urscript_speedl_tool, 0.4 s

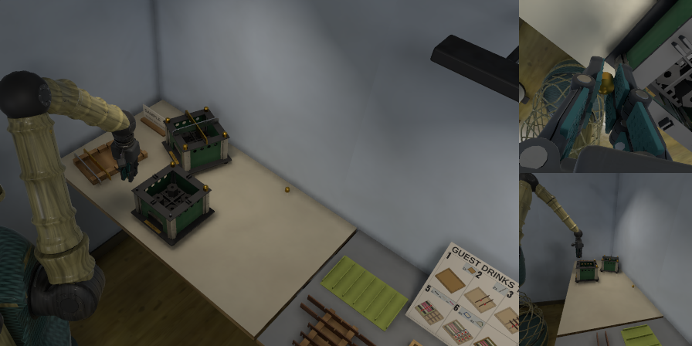R -351 1358 1270, 0 100 1, 96 0 -28, 14. Base. Camera 2332, 6 72 69, 100 -8 0

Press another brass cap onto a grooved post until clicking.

speedl(in_tool([-0.054, 0.083, 0.018, 0.01, -0.01, 0.34]), a=5)
rq_move(255)
set_base([0.000, 0.000, 0.000])
